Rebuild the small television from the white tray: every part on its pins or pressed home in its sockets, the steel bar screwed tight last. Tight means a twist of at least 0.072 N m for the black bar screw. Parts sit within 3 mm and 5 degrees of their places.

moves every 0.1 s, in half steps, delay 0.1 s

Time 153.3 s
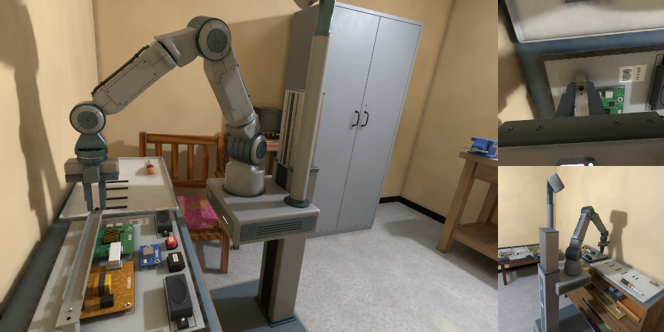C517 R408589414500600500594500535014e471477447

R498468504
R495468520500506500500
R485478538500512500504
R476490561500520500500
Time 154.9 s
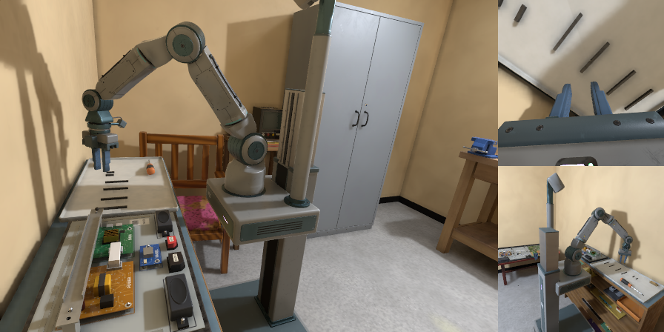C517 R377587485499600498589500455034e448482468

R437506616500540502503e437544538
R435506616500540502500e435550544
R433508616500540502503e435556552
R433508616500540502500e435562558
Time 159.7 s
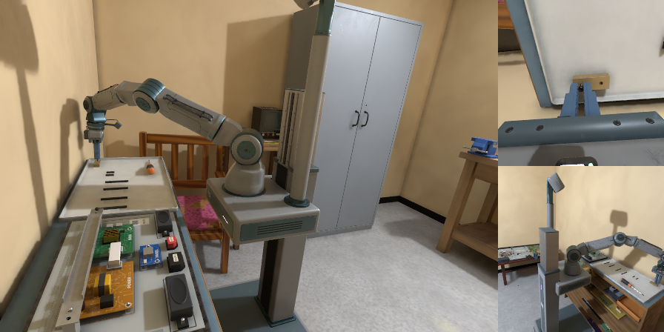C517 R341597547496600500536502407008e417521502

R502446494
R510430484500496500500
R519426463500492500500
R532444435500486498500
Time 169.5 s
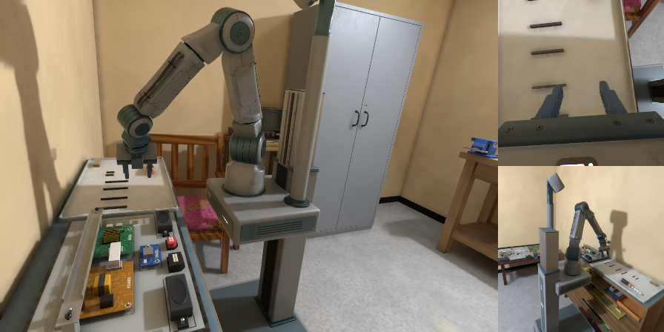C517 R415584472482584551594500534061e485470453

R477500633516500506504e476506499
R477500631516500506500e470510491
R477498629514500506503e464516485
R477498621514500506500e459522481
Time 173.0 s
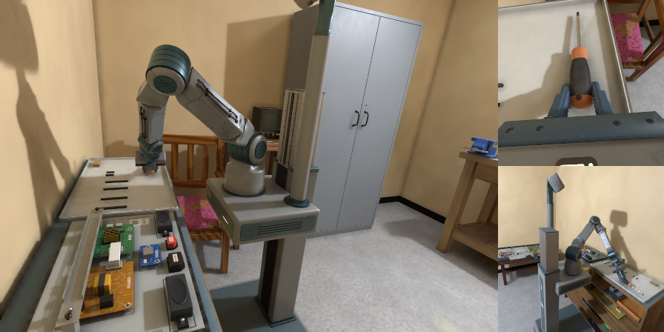C517 R404601531475570566594502534032e450500435

R500486502494518516500
R500486502493522520500
R500482502491528526500
R500474502489532530500
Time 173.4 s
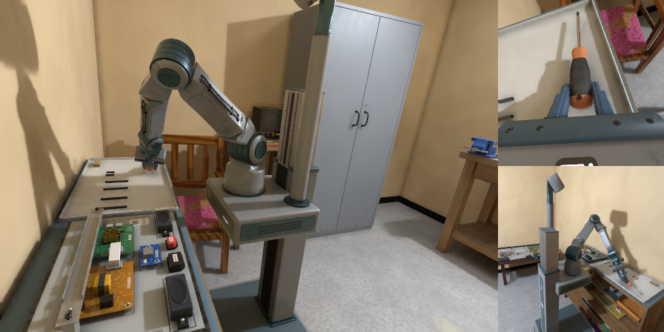C517 R404597531475571566597519517032e452495438

R498468504489536534500
R498464506487538536500
R498462504487542538500
R498460504485544542500
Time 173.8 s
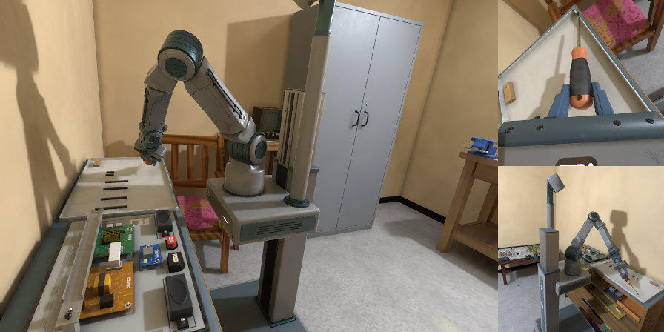C517 R404590532475571566589544487032e457488441

R498460502485548544500
R498458504483550546500
R498458504483552548500
R498458506483554550500
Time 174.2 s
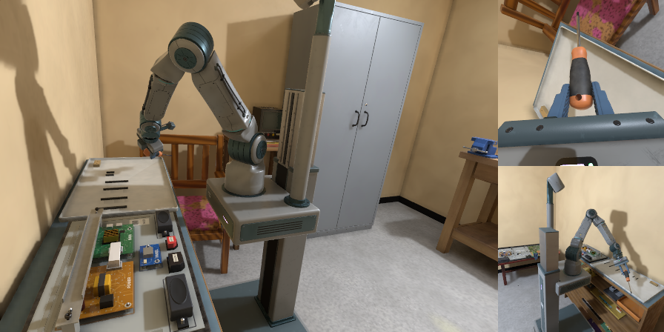C517 R403582533475571566563564456032e462485443

R498456504483554550500
R498452504481554553500
R498450506481556553500
R498450506481558553500
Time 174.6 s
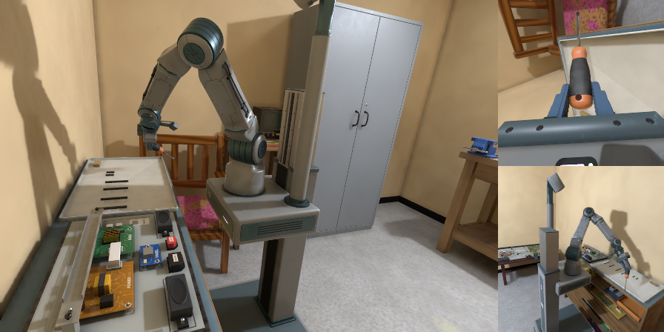C517 R403571534475571566506569428032e469481442

R496452504481556553500
R498456502481556553500
R500462504481556553500
R498470502483556550500
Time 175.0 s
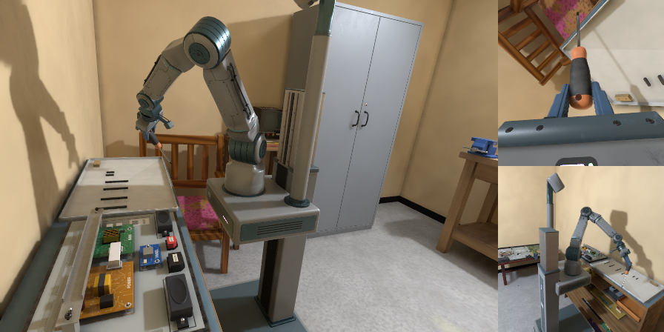C517 R403562534475571566451549428032e472482439

R498478502483554548500
R498488502483552548500
R500498504483548546500
R500508502485546542500
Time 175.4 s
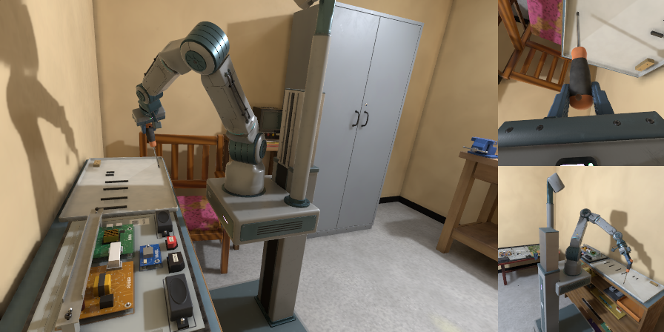C517 R402559535475570566415516450032e471486434

R500510500489536532500
R500506500494518516500
hold
hold
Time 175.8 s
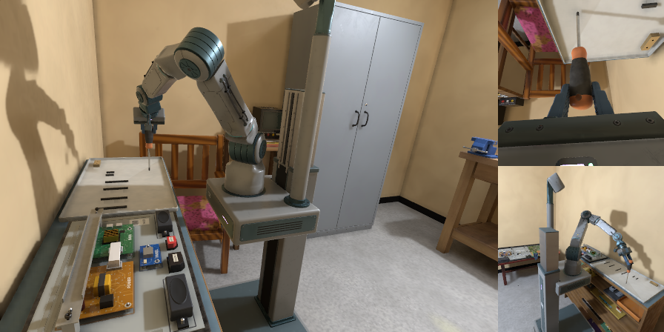C517 R402560535475570567406500465032e469489431

hold
R500506498500500500508
R500514500
R500516500
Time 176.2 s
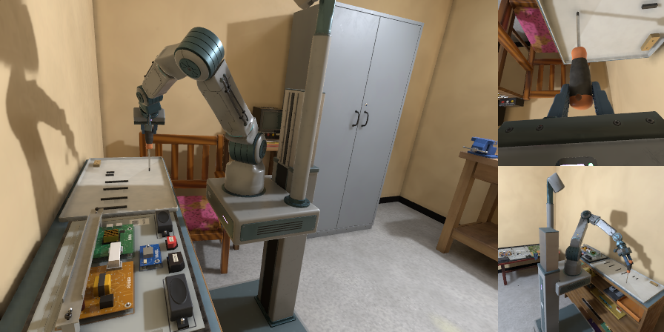C517 R402561535475570567407500464033e468489431

R502516500498500500508
R502520500
R502522502496500496508
R502520500492500494500
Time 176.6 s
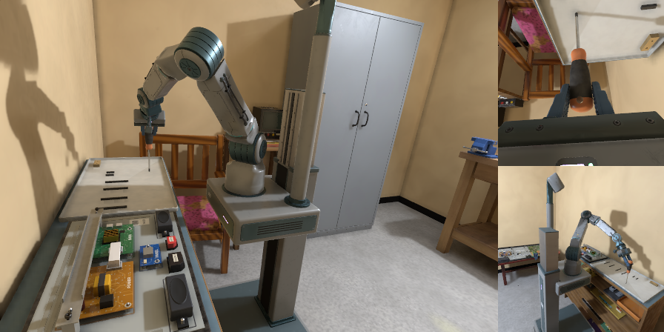C517 R402563535474570566407499464032e468489432

R500512500484500492508
R502510500476500491500
R502510500470500487500
R502510498468498487500e492466562
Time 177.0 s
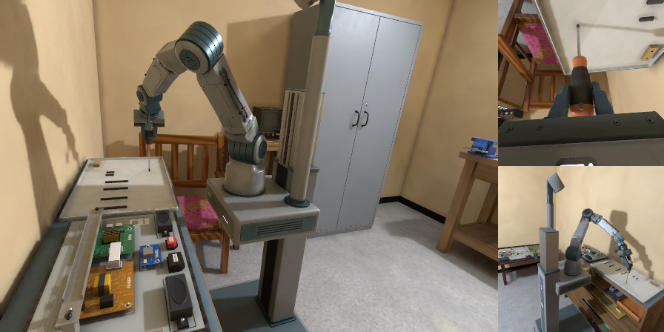C517 R402565535478579557406499465032e467485438

R502510498468500487500e488470562
R504510496468500487500
R502510496468500487500
R502512498468500487500
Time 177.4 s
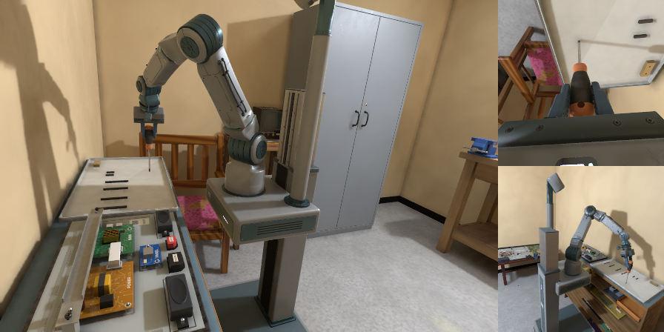C517 R402566534486592535406499465032e465477454

R502512498468498487500
R502512496468498487500
R502512496468500487500
R502512496474500489500
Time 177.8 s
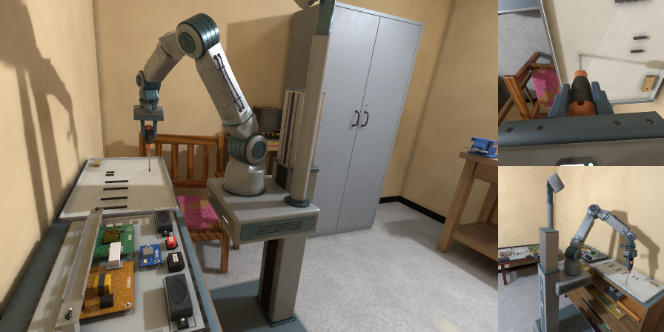C517 R403567534494599514407500464032e461475465

R502510498480500493500
R502512498
R502516498
R502516498498500498500
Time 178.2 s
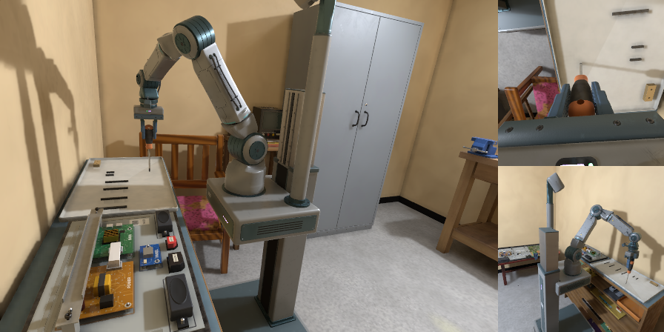C517 R403568534497600506406499465032e458475469

hold
hold
hold
R500510498500500498490
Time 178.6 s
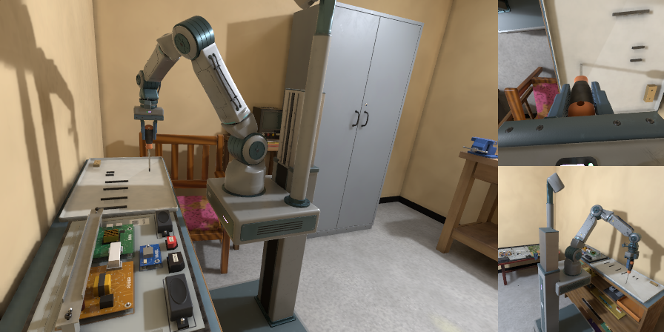C517 R403568534497600506406499465032e458475470

hold
R500504500
R500496500500500500500
R500484500
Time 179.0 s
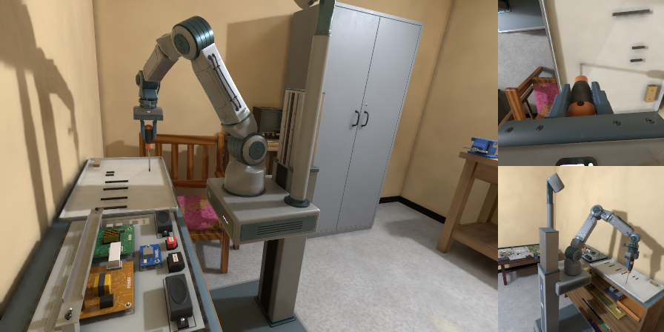C517 R403568534498600506406500465031e458476469

R500470500
R500460500
R500458502
R502474500
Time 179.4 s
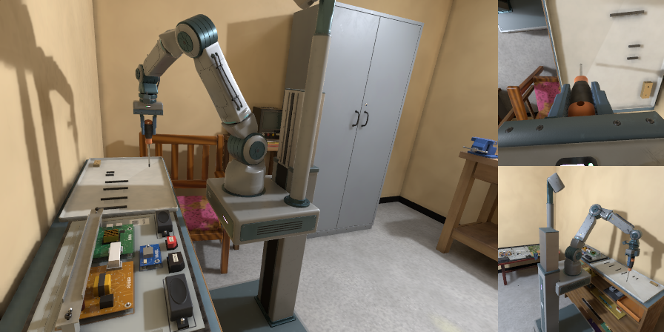C517 R403561534498600506406500465031e461474470

R500490500
hold
hold
R502478502500482500500
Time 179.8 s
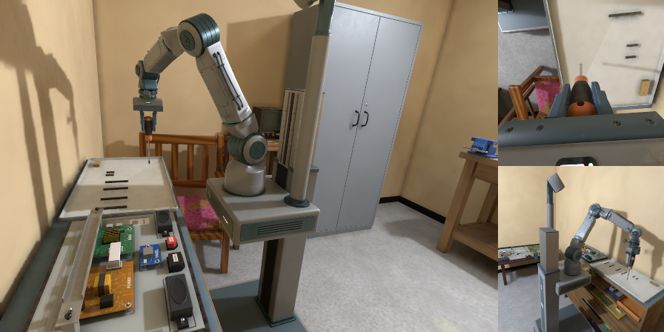C517 R403559534498600506406500465031e462473470

R504454502500464500500e532482515
R506432498500452502500e547476521
R504426488500444500500
R505440466500436500500
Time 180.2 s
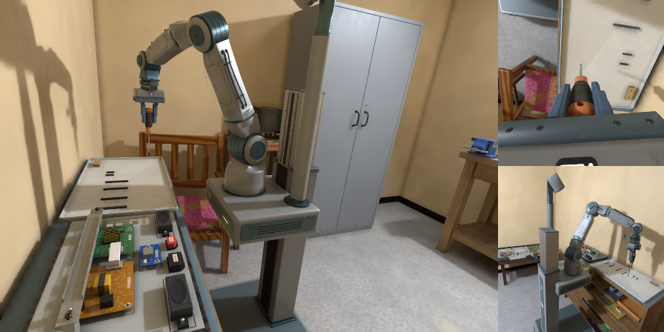C517 R403547533496600505423500436031e471468474

R507460444498430500500
R508480422498422500500
R508494412500418498500
R505500402500412498500
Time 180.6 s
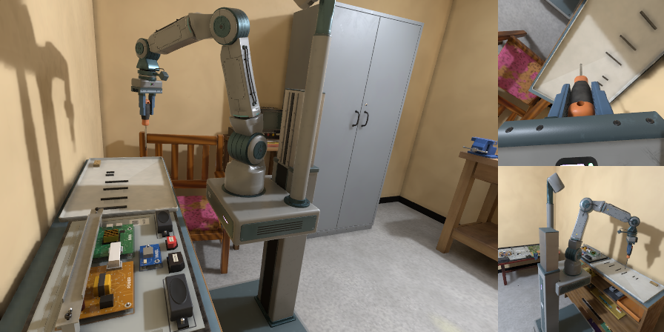C517 R405541518494600502469500405031e487463482

R505500398498408500500
R503500396498404500500
R503500398500402500500
R501500394500400500500
